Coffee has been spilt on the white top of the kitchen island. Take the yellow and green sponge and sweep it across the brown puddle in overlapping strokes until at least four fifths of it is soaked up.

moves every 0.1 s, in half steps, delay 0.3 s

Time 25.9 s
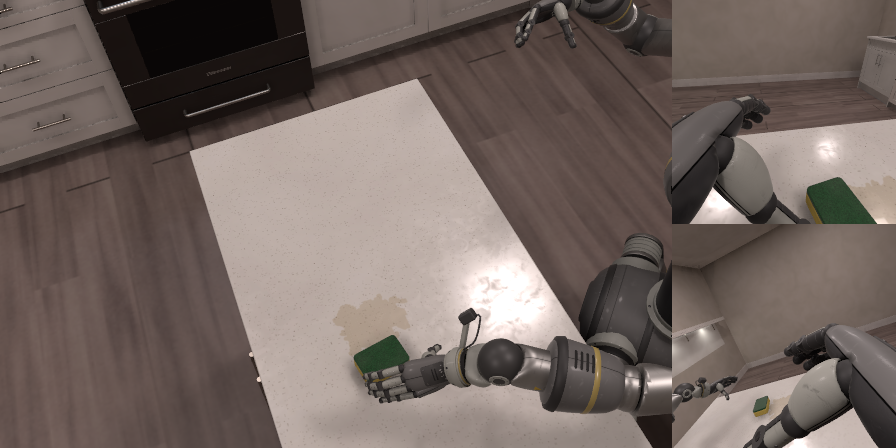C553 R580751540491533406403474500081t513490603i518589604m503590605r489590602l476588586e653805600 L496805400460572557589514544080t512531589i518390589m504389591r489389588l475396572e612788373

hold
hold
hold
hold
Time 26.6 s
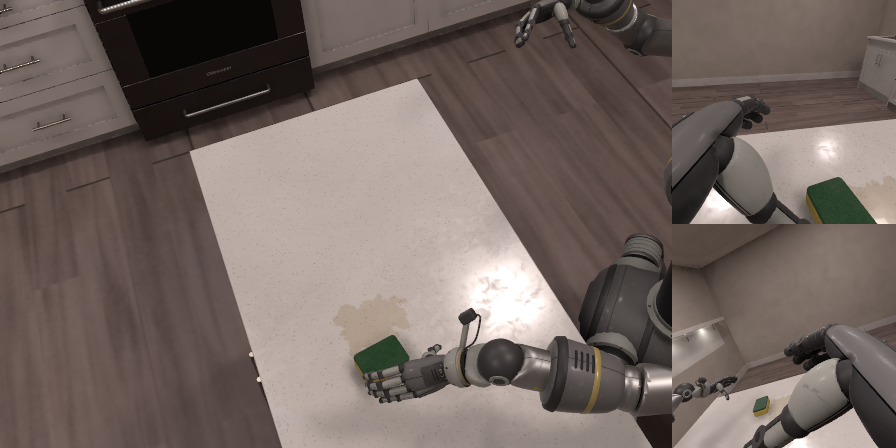C553 R580751540491533406403474500081t513490603i518589604m503590605r489590602l476588586e653805600 L496805400460572557589514544080t512531589i518390589m504389591r489389588l475396572e612788373

done
